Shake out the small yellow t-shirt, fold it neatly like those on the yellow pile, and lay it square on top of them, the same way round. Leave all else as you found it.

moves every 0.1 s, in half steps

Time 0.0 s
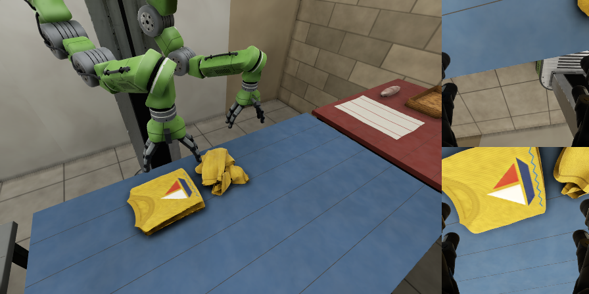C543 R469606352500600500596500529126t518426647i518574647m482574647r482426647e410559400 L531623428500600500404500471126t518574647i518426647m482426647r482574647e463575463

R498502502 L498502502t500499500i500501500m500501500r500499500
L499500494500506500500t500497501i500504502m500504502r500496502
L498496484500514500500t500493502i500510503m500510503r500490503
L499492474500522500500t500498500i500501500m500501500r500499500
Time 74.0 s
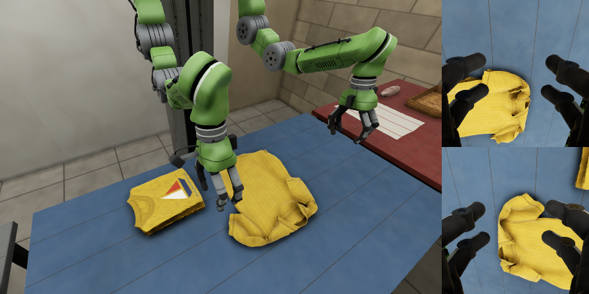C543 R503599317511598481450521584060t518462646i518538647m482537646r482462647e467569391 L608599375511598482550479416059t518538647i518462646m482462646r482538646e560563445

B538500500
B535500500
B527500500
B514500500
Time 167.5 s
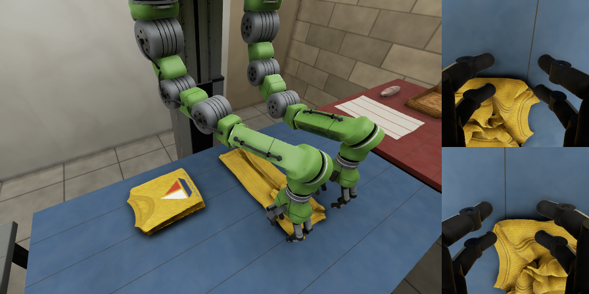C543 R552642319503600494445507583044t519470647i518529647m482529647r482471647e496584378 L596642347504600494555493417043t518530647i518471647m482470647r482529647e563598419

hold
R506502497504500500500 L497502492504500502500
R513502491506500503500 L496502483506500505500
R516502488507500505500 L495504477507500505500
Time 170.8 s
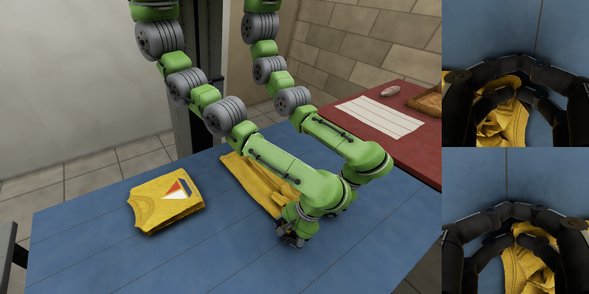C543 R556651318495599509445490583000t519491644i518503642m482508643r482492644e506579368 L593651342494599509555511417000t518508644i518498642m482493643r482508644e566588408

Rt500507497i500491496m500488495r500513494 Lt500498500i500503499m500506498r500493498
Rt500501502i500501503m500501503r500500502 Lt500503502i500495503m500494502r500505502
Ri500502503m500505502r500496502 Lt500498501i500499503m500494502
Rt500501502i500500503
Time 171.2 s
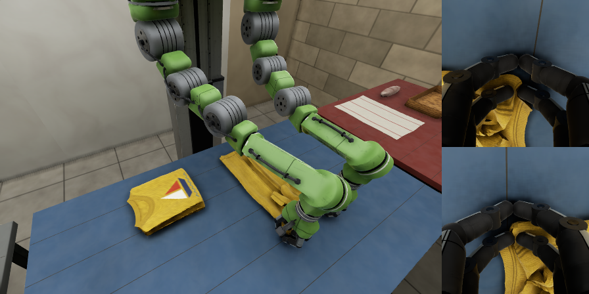C543 R556651318495599509445490583000t519491646i518506646m482508645r482491646e506579368 L593651342494599509555511417000t518510646i518494646m482490645r482511646e566588408

Rt500505501i500497501m500505502 Lt500497501i500503501
Rt500505500i500495500 Lt500496501i500505500
Rt500507499i500494499m500502501 Lt500495500i500505499
Rt500507497i500491496m500495498r500506498 Lt500494499i500505499
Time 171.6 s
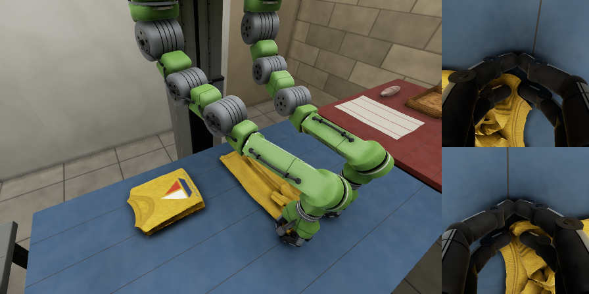C543 R556650318495599509445490583000t519493648i518506648m482512646r482488646e506579368 L593651342495599509555510417000t518508648i518495648m482488646r482513646e566588408

Rt500517491i500476486m500479490r500522490 Lt500493499
Rt500527483i500463473m500467480r500534479 Lt500492496i500512494m500506498r500493497
Rt500531479i500458467m500464475r500536474 Lt500481489i500529483m500523489r500476489
R498504504t500530480r500536475 Lt500472481i500541469m500535478r500464478
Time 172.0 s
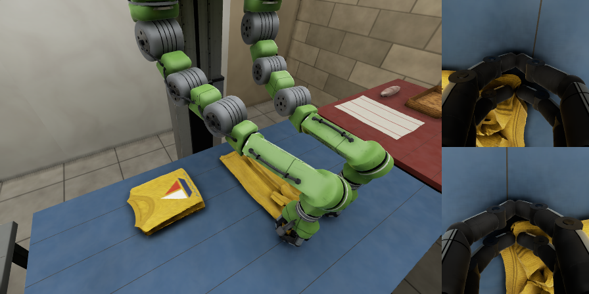C543 R556651318495599509445490583000t519496647i518505647m482508645r482492645e506579368 L593651342495599509555511417000t518505647i518495648m482492644r482508644e566588408

Lt500470480i500544466m500535476r500465477
Lr500466477
Li500543466
R498502502 L498502504
R495490506498500500500 L495490507498500500500
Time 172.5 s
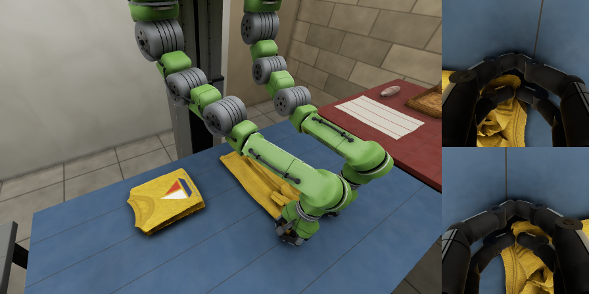C543 R556651319495599509445490583000t519496647i518505647m482508644r482492645e506579368 L592651343495599509555511417000t518504646i518495648m482492644r482508644e566588408

R493476511496500498500 L492476513496500498500
R490466517494500497500 L490464517494500495500
R488460521494500497500 L486460520493500495500
R485460524493500495500 L483460524492500497500e485522528
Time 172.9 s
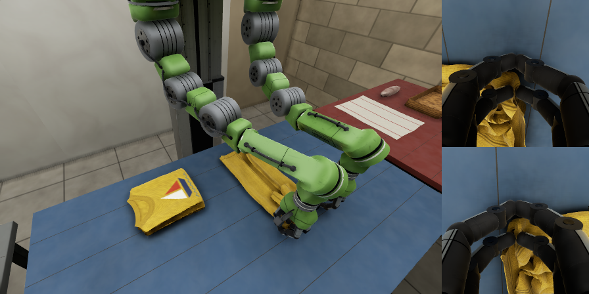C543 R554645321496600506445493583000t519496647i518505647m482508644r482492645e502583373 L591645345497600506555507417000t518504646i518495648m482492644r482508644e563591413

R483460528493500495500 L481460528492500497500
R478460532493500495500 L478460532493500495500
R476458535493500495500 L478460536493500495500
R475460539493500495500 L476460537493500495500
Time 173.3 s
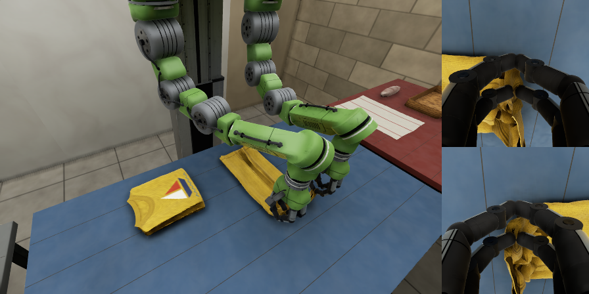C543 R550635328501600499445502584000t519496647i518505647m482508644r482492645e495586381 L586635352501600498555498417000t518504646i518495648m482492644r482508644e559596422

R475462539493500495500 L476462537493500493500
R476464537491500495500 L476464537493500493500
R476466535491500495500 L476466535493500495500
R476468533493500495500 L476468533493500495500
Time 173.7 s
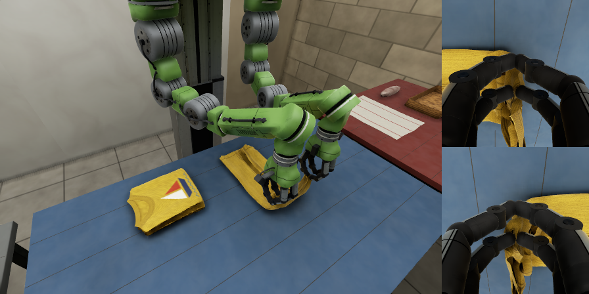C543 R545626335506599491446511583000t519496647i518505647m482508644r482492645e487589390 L581627360506599491555490417000t518504646i518495648m482492644r482508644e554597431

R478472532493500495500 L478470532493500495500
R480476530493500495500 L480476530494500495500
R483480524494500497500 L483482526494500495500
R490490515 L488490515
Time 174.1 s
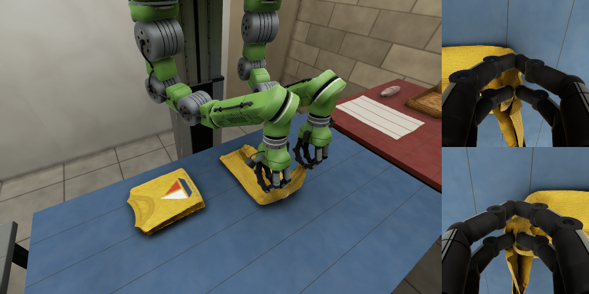C543 R541621341510598486446517582000t519496647i518505647m482508644r482492645e482590397 L577621366510599486554483418000t518504646i518495648m482492644r482508644e550597438

R497498506
hold
hold
hold
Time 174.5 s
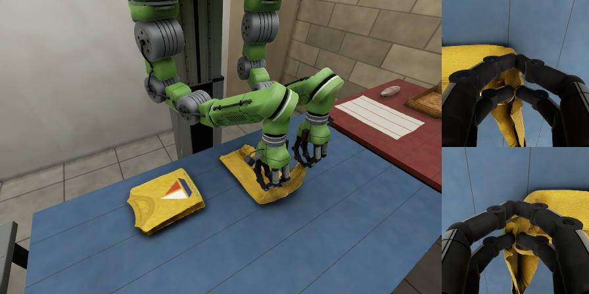C543 R541620342509599486446517582000t519496647i518505647m482508644r482492645e482590397 L577620366510599486554483418000t518504646i518495648m482492644r482508644e550597439

hold
hold
B494500500
B481500500
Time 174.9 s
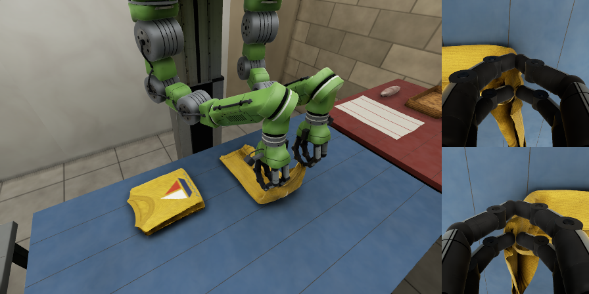C543 R540620342509599486446517582000t519496647i518505647m482508644r482492645e481590398 L577621366509599486554483418000t518504646i518495648m482492644r482508644e550597439

B465500500
B453500500
R493494511 B450500500
B455500500
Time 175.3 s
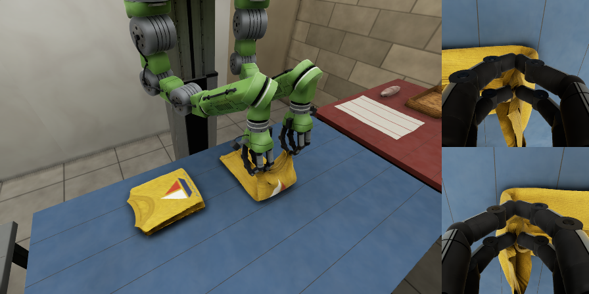C543 R531620359510598486446517582000t519496647i518505647m482508644r482492645e472590413 L567620383510598486554483418000t518504646i518495648m482492644r482508644e540597455

B467500501
B483500501
hold
hold
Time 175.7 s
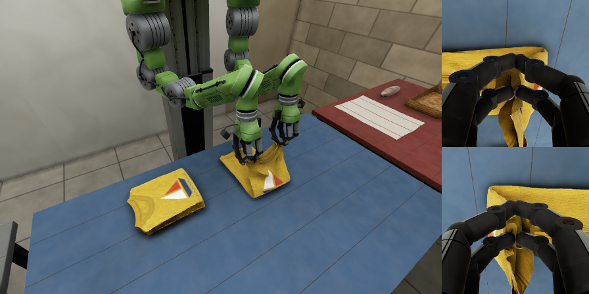C543 R526620367510598486446517582000t519496647i518505647m482508644r482492645e467590421 L562620391510598486555483418000t518504646i518495648m482492644r482508644e536597463

hold
hold
hold
hold
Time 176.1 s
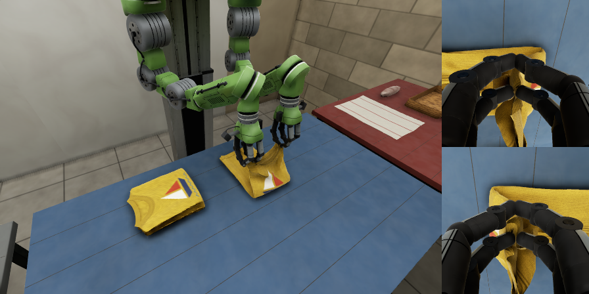C543 R526620366510599486446517582000t519496647i518505647m482508644r482492645e467590421 L563620390510599486555483418000t518504646i518495648m482492644r482508644e536597462

hold
hold
hold
hold
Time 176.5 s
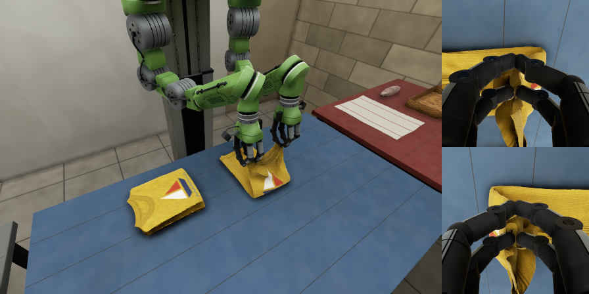C543 R526620366509599486446517582000t519496647i518505647m482508644r482492645e467590421 L563620390510599486555483418000t518504646i518495648m482492644r482508644e536597462

hold
R491506511496500498500 L490506513498500498500
R481510522494500497500 L481510522494500497500e484516532
R474514529493500495500 L476512530493500495500e480514548
